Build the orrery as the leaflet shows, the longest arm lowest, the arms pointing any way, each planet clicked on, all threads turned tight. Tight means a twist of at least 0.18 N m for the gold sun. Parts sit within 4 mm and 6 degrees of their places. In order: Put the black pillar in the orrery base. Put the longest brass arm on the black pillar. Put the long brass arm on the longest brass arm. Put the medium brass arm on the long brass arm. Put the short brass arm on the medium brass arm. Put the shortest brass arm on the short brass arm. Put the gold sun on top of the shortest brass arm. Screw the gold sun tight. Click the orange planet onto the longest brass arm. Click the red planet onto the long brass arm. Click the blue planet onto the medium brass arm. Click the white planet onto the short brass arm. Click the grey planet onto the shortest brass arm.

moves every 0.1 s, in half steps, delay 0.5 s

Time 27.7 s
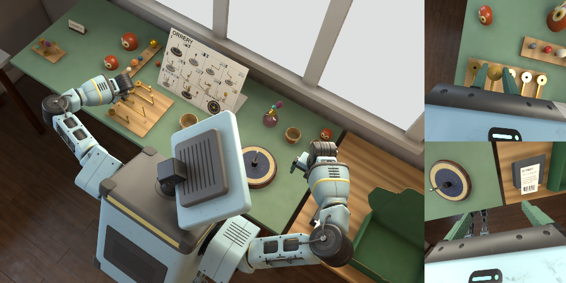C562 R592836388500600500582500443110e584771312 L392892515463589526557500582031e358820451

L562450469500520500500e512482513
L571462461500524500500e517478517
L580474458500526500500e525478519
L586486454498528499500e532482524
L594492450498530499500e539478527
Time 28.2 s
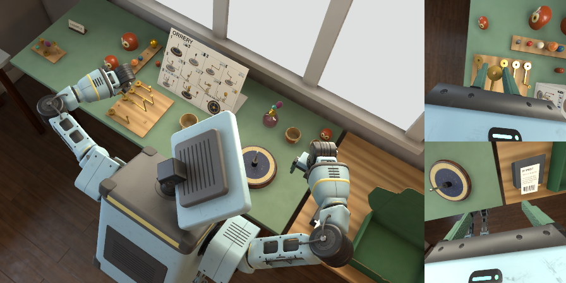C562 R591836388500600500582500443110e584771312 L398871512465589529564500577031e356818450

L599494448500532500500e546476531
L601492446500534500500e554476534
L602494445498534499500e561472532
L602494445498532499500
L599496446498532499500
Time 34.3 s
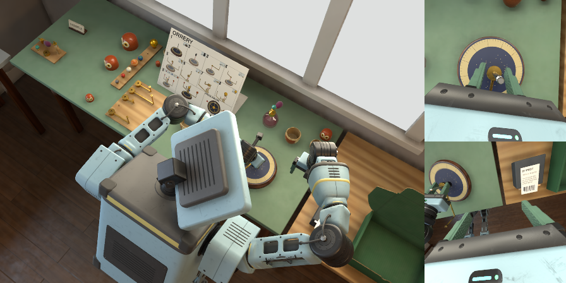C562 R592836388500600500582500443110e584770312 L555887434534589530567500426041e470817451

L473414516499492502500
L469432517499490502500
L463452521499488502500
L459468522497488501500
L453484526497486501500
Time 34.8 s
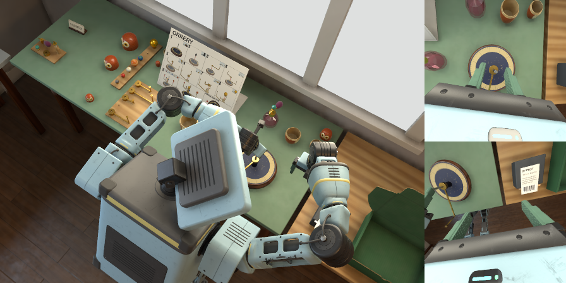C562 R592836388500600500582500443110e584770312 L553862435533589531568500427041e466803452

L450496529497484501500
L441512535497480503500
L432524538497478503500
L421530544497476503500e441504530
L414532551497474503500
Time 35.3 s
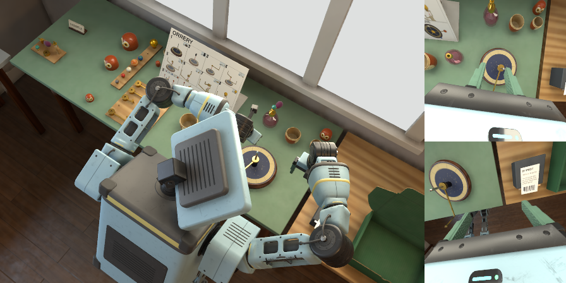C562 R592836388500600500582500443110e584770312 L544846440529590532575500434041e458794455

L411532554497472503500
L409534555495472502500
L410528557495472502500
L411526560495472502500e419516520
L413522561495472502500e419512514
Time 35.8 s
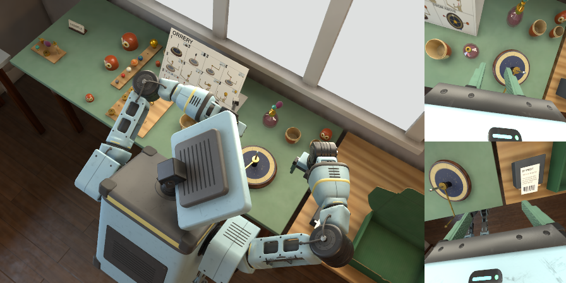C562 R592836388500600500582500443110e584770312 L529848448522591534585500447041e445794462

L413520561495472502500e418514510
L412518563495474502500e420516504
L412520563493474502500e417518501
L414520563494474500500
L414520563494474500500
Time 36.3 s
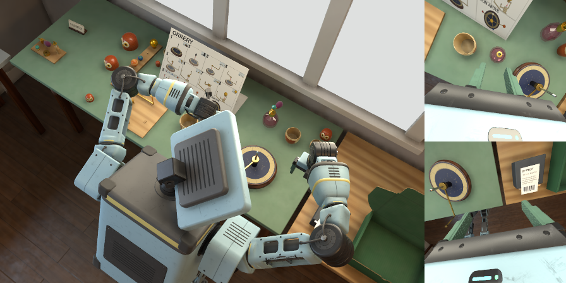C562 R592836388500600500582500443110e584770312 L502857465510593535596500472041e423799469

L416518564496474501500
L416516564496474501500
L416518564494474500500e436514484
L416518564494476500500e443514482
L424516558496478499500e453514483
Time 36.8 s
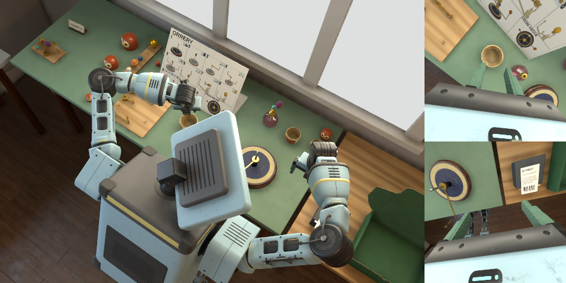C562 R591836388500600500582500443110e584770312 L478863481501595531600500497041e401804470

L436514550496480499500
L454516535497486501500
L472510520499492502500
L488504509
hold
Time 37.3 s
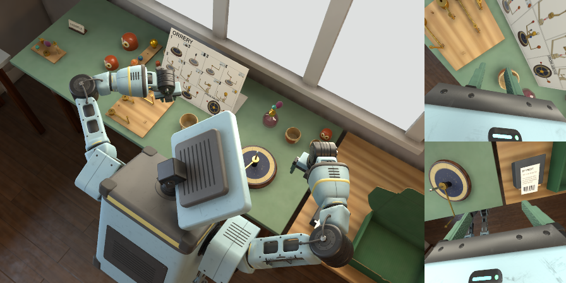C562 R592836388500600500582500443110e584771312 L455868498495597525598500521041e383809466

hold
hold
B501505498
B502511495
B502515493
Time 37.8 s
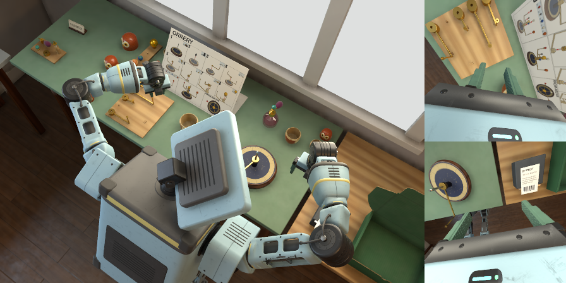C562 R592836388500600500582500443110e584770312 L444870506492597522595500532041e378812464

B501512495
hold
hold
L506496496500500500500
hold
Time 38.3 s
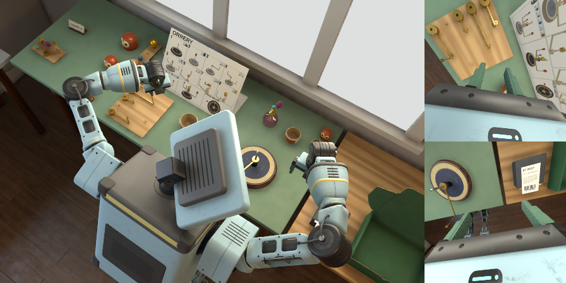C562 R590836388500600500582500443110e582770312 L444870508492597523595501531041e377812466

L497502503
hold
hold
hold
L497488501
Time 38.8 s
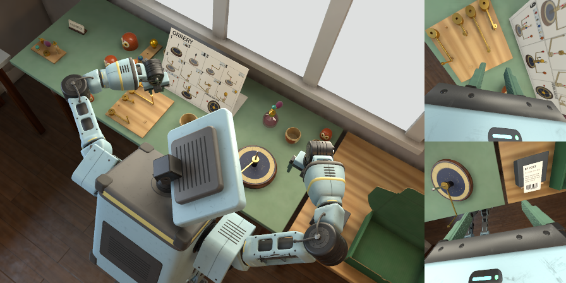C562 R589836389500600500582500442110e580770313 L443870510492597522595500530041e376812469

L494476504502498501500
L483474513504494501500
L471480522504490501500
L455490533508486503500
L442502543511482504500
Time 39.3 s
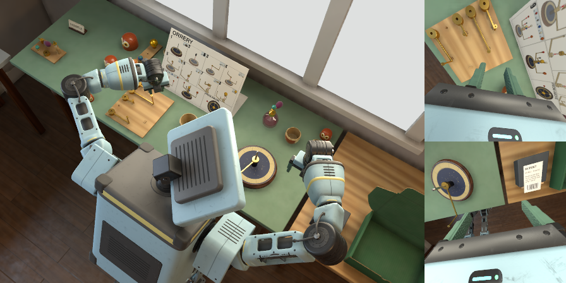C562 R589836389500600500582500442110e580770313 L443870510493597522595500530041e376812469

L426512555513478505500
L415516561514474507500
L416516559513474507500e482506492
L426514553513478507500e489502494
L446510540511484506500
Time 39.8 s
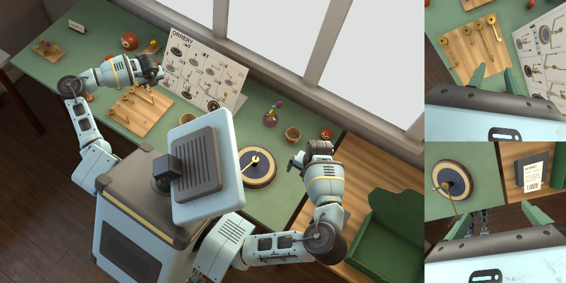C562 R588836389500600500582500442110e580770313 L435865516489596526592500538041e373811467

L460514529507488505500
L469528521505490504500
L477544517503492503500
L483564513503494503500
L486580510
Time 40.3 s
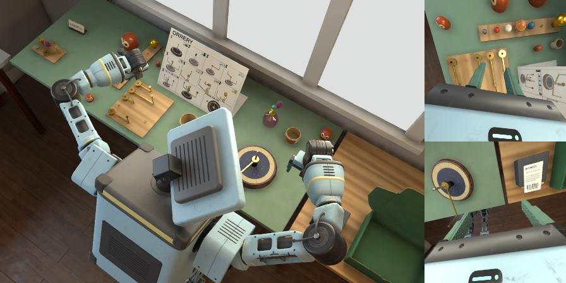C562 R588836389500600500582500442110e580771313 L415869531477591533582500557041e367814464

L492588506502498501500
L497584503
L499564502
L500540500e511504506
L500518500
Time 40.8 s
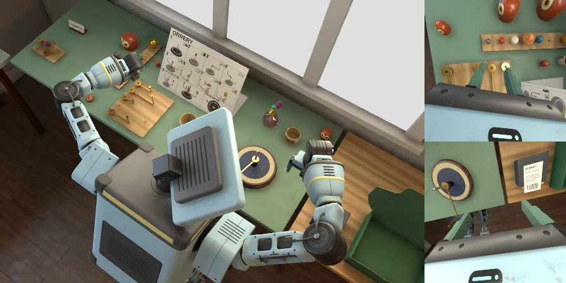C562 R588836389500600500582500442110e580770313 L407881536471589535577500563041e367817465

hold
hold
hold
L500506500
L501516498
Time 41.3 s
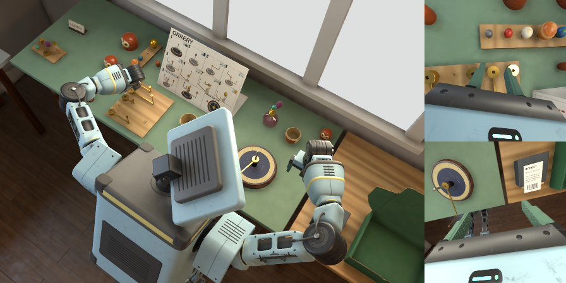C562 R588836389500600500582500442110e580770313 L406898536471589535577500564041e370821467

L501526498
L500528500
L500524500
L500520500
L500512500
hold
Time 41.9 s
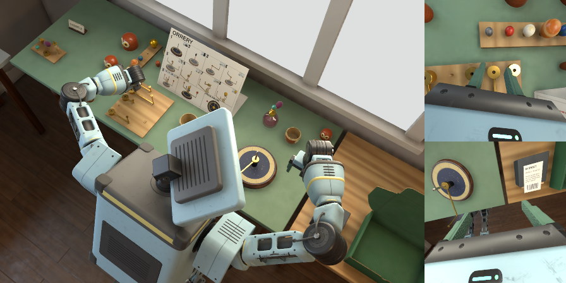C562 R588836389500600500582500442110e580770313 L407900536471589535577500564041e371822467

hold
L500500500500500500460
hold
hold
hold
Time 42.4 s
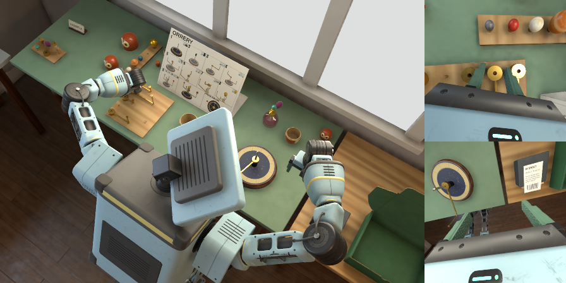C562 R588836389500600500582500442110e580770313 L407905536471589535577500564041e372824468

L500498500
L500490500
L500480500
L500468500
L500460500
L500462500
L500470500
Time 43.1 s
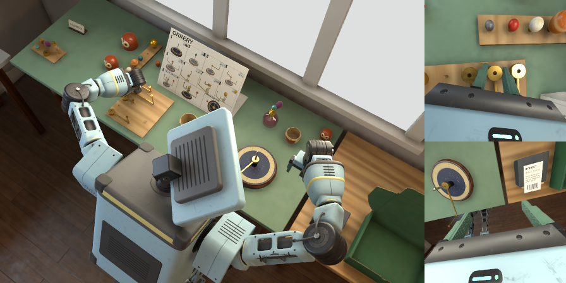C562 R588836389500600500582500442110e580770313 L407905536471589535577500564031e373824468

L500482500
hold
hold
hold
L501486498
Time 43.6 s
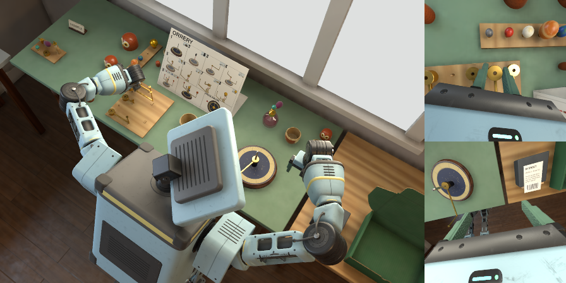C562 R588836389500600500582500442110e580770313 L406897536471589535577500564031e370822467

L503468499
L506442496
L511422493499502502500
L520412486499506502500e493474495
L529416478498508499500e492472493
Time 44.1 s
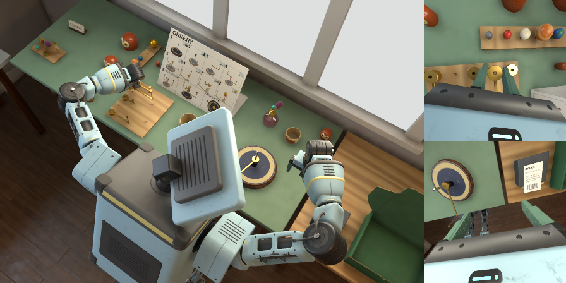C562 R588836389500600500582500442110e580770313 L406895536471589535577500564031e370821466

L537426473500510500500e497476497
L545438467500512500500
L555454458500516500500
L566460451500518500500
L574476445498520499500
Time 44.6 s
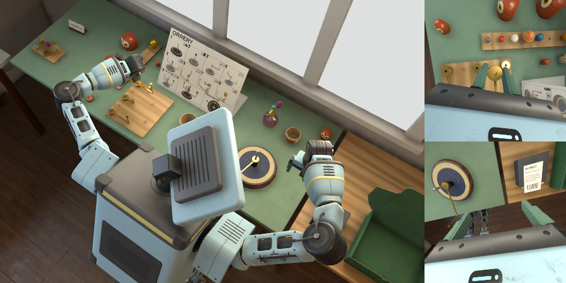C562 R588836389500600500582500442110e580770313 L410877534472589536579500562031e368817465

L582484442498522499500
L586492437500524500500e533482516
L590494432500524500500
L592494431498526499500
L591496432498526499500
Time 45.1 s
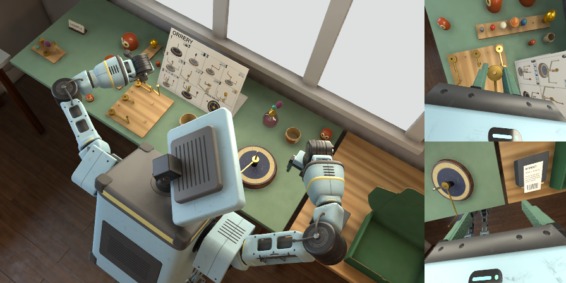C562 R588836389500600500582500442110e580770313 L424863523477589540587500550031e368812465

L591496432500526500500e563482520
L590496432500524500500e568478517
L591494432498524499500e569480516
L592494431498526499500e574484513
L592494431500526500500e581484509
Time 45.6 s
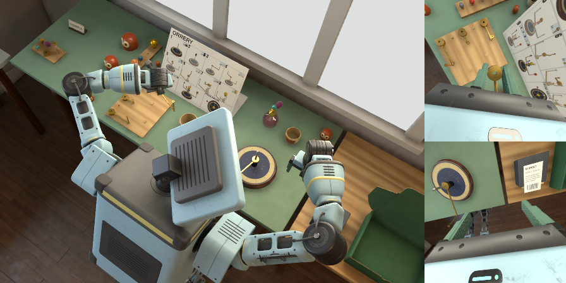C562 R588836389500600500582500442110e580770313 L448861506487589543596500529031e378808469

L591494432500526500500e583486506
L591494432498526499500e587488501
L590494430498524499500e586488496
L590494430501524498500e588488491
L592492431501526498500
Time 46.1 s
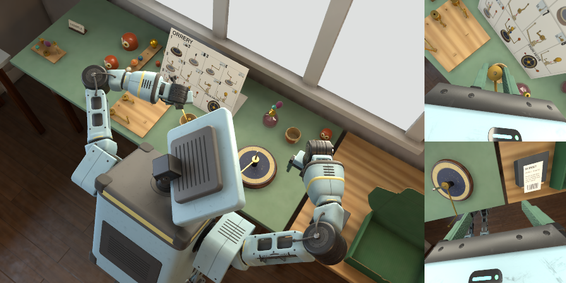C562 R588836389500600500582500442110e580770313 L473860487497589545600500506031e397804474

L591496432500526500500
L591494432500526500500
L592494431498526499500e587494469
L590494430498526499500e582494465
L590494430501526498500e582498461
